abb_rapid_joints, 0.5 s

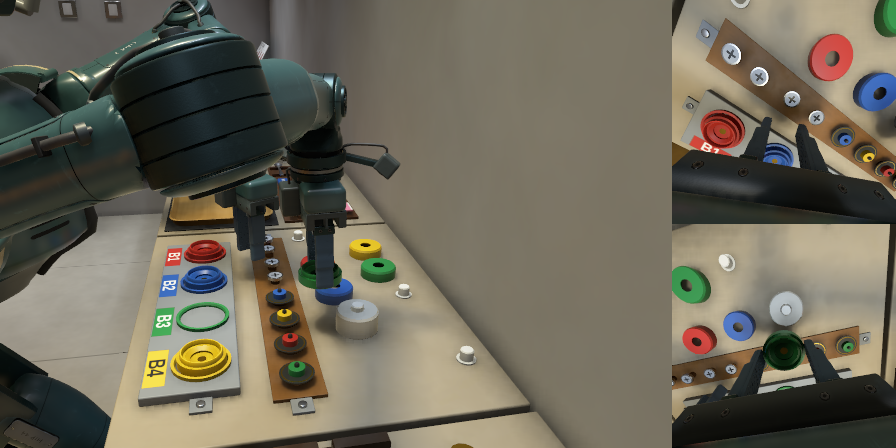R joints 114 26 -105 101 -71 82 -109, 440 -73 88, 4 0 -100, -1 -100 0, 55. L joints 122 29 -116 120 -71 69 -75, 362 88 50, 3 1 -100, 40 -92 1, 35. Torso joints 263. Base. Camera 323 -681 391, 21 91 -37, 98 -21 2
T_ROB_R: MoveAbsJ [114.1,25.8,-105.5,100.6,-71.5,81.6,-109.0], vmax, fine, tool0;
T_ROB_R: g_MoveTo 55.1;
T_ROB_L: MoveAbsJ [122.1,28.8,-116.2,119.9,-71.0,69.1,-75.2], vmax, fine, tool0;
T_ROB_L: g_MoveTo 34.8;
Set_torso [262.7];
Set_base [0.0,0.0,0.0];

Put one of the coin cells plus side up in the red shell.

T_ROB_R: MoveAbsJ [116.4,25.3,-105.5,122.2,-73.1,75.0,-88.0], vmax, fine, tool0;
T_ROB_R: g_MoveTo 49.2;
T_ROB_L: MoveAbsJ [123.6,44.1,-123.3,118.2,-72.4,72.2,-82.4], vmax, fine, tool0;
